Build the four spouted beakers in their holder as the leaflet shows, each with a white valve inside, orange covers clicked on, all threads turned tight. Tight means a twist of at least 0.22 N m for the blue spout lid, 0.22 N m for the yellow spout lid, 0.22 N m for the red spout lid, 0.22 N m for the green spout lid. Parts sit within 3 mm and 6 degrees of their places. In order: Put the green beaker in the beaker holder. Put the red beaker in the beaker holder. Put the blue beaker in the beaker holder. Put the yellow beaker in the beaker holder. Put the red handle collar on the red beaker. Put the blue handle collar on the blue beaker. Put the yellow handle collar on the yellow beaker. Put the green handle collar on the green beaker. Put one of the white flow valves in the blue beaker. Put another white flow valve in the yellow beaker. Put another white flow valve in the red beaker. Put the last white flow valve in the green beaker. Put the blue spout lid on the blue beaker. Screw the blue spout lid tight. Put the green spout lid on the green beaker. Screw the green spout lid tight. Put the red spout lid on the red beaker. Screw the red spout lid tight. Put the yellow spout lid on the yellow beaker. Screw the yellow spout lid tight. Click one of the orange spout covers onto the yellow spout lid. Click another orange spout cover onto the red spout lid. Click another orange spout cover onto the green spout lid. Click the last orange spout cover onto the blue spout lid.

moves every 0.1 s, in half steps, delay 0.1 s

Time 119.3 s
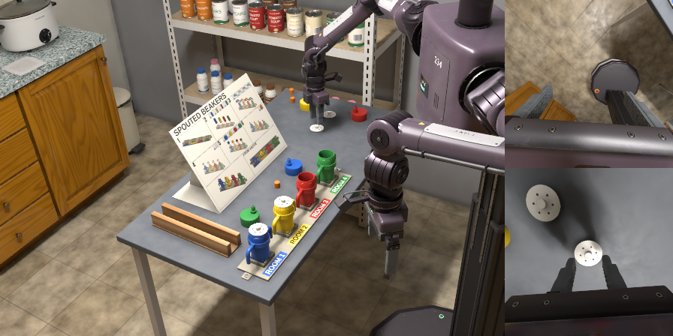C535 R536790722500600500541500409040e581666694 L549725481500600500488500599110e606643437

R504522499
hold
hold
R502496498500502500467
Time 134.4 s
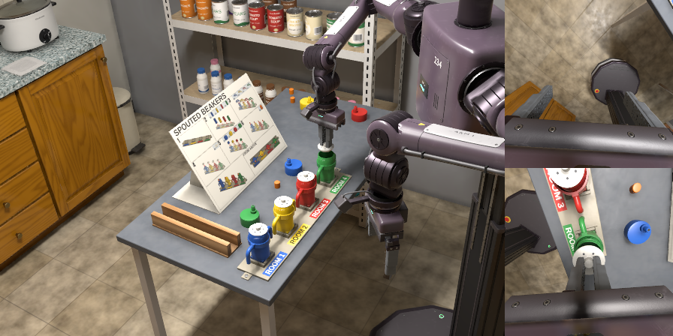C535 R536762640500600500425500566012e578663693 L549725481500600500488500599110e606644437

R504534501
R502526500
R502514500
hold
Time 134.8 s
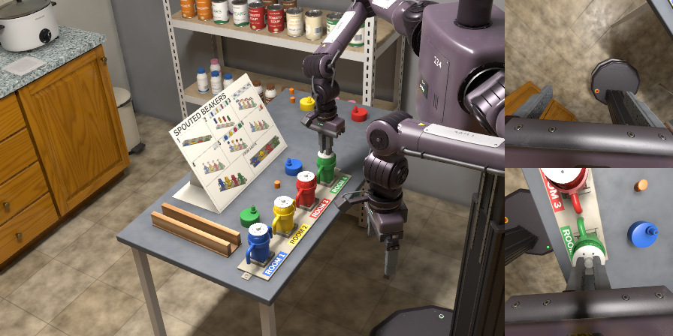C535 R536768640500600500425500566012e576665693 L549725481500600500488500599110e606643437

hold
hold
R502502500500500500515
hold
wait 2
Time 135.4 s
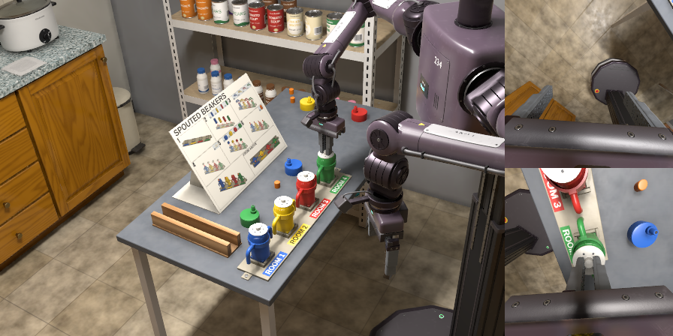C535 R536768640500600500425500566012e576665693 L549725481500600500488500599110e606644437

hold
hold
hold
hold
R500480502500494500540
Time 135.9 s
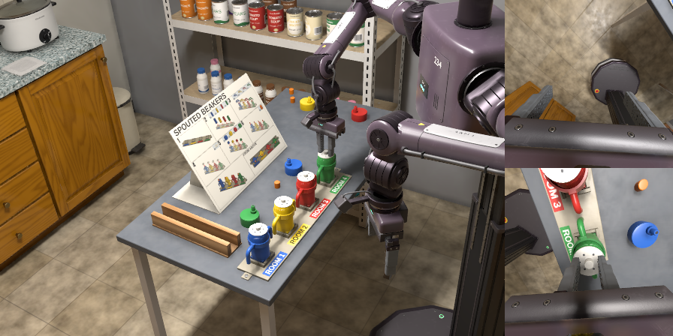C535 R536768640500600500425500566027e576665693 L549725481500600500488500599110e606644437

R491462507500482500540
R471468523500458500540
R451488538500436500540
R442508543500424500540
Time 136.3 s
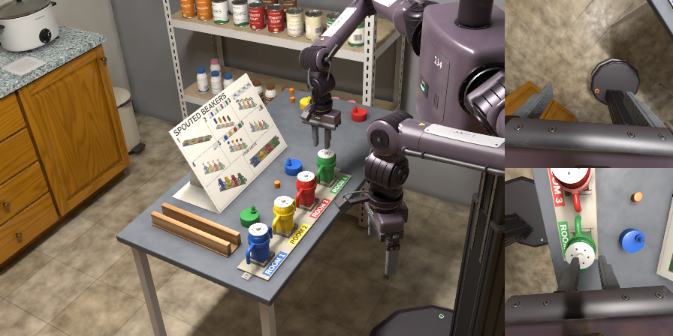C535 R530763645500600500409500540042e577663693 L549725481500600500488500599110e606644437

R444524543500418500540
R447534540500416500527
R451538538500416500500e464504485
R455542537502418502500
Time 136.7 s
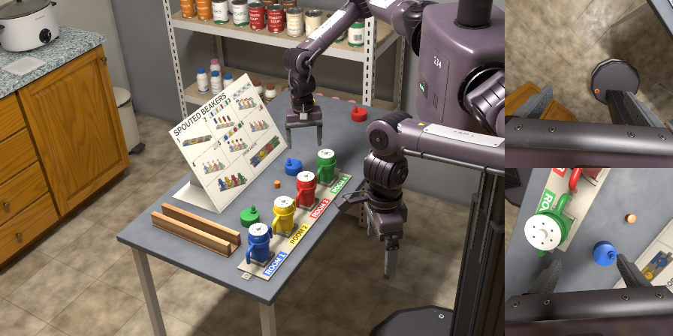C535 R518770654501600499402501479084e571665691 L549725481500600500488500599110e606643437

R456544533502424502500
R471546523500442502500
R484538512500462502500
R495520505500482502500
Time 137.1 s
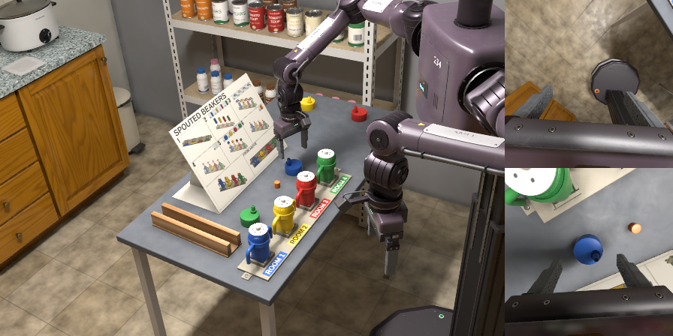C535 R510779659500600500421500439084e565668687 L549725481500600500488500599110e606644437

R502506502
R504498501500500500500
hold
hold
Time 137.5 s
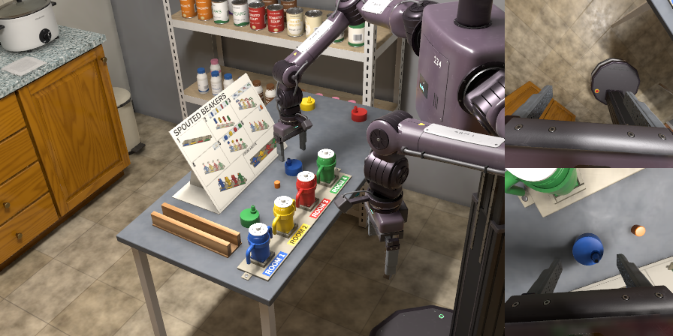C535 R510780659500600500422500437084e564668687 L549725481500600500488500599110e606644437

hold
hold
R504516499500492500500
R504536499500486500500
R506554499500488500500
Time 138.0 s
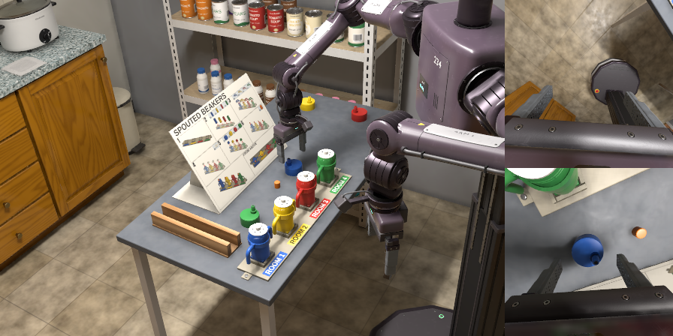C535 R511783659500600500425500434084e564668687 L549725481500600500488500599110e606643437

R504562499500492502500
R502550498
R502532500
R504514501
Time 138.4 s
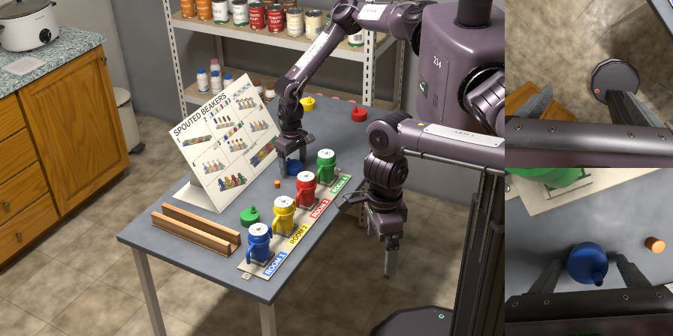C535 R511795659500600500428500430084e560674683 L549725481500600500488500599110e606643437

hold
hold
R502498500500500500468
hold
hold
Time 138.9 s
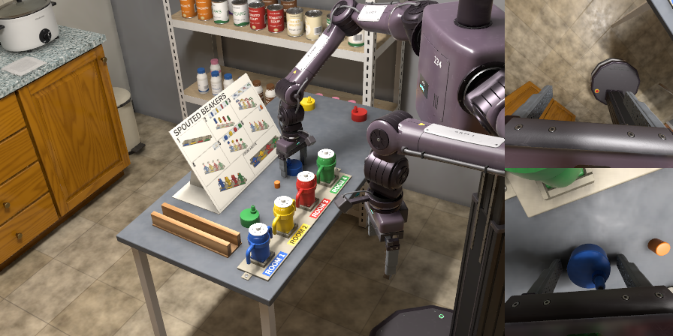C535 R511796659500600500428500430084e560674683 L549725481500600500488500599110e606644437

hold
hold
hold
hold
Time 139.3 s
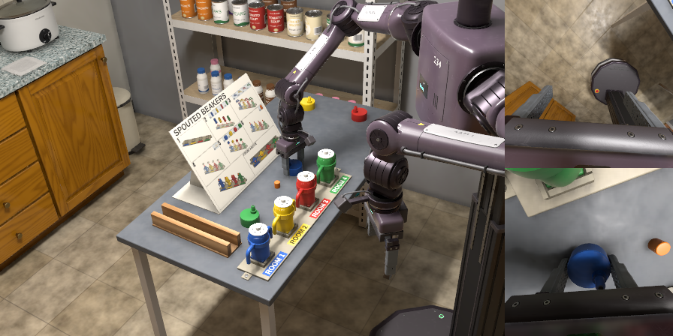C535 R511796659500600500428500430059e560674683 L549725481500600500488500599110e606644437

R502498500500500500492
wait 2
R500478498
R499456494502498500500e501478506
R493436473502482500500
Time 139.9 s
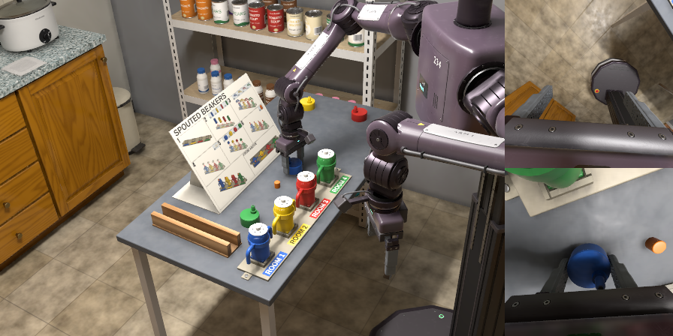C535 R511791659500600500429500430059e560672684 L549725481500600500488500599110e606644437

R487426446500464500500
R481432423500450500500
R477446408500442498500
R474458402500438498500
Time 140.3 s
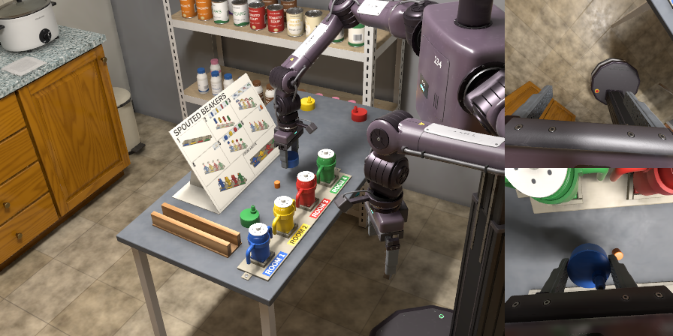C535 R506777643500600500457500410059e556668682 L549725481500600500488500599110e606644437

R472466402500436500500e440490450
R474470406500432500500e439486444
R476470406500430500500
R477470408500430500500
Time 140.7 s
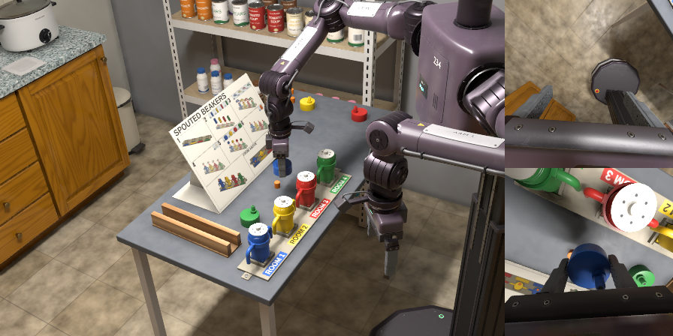C535 R500770622500600500508500400059e543665670 L549725481500600500488500599110e606644437

R477470408498430500500
R477470410498430500500
R477472410500430500500
R475472408500430502500
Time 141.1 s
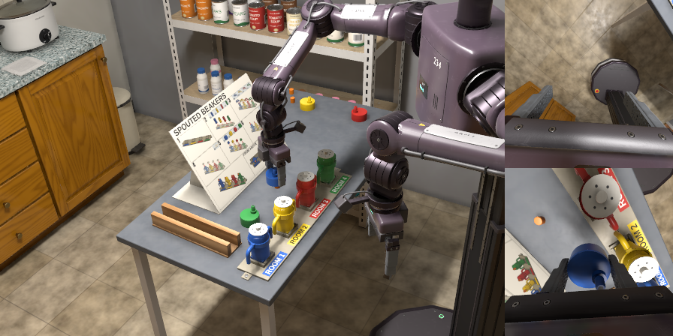C535 R494764602500600500558500418059e533662656 L549725481500600500488500599110e606644437

R475472408500430502500
R475470408500430500500
R476470406500432500500e474476402
R474472404498434500500e481476397
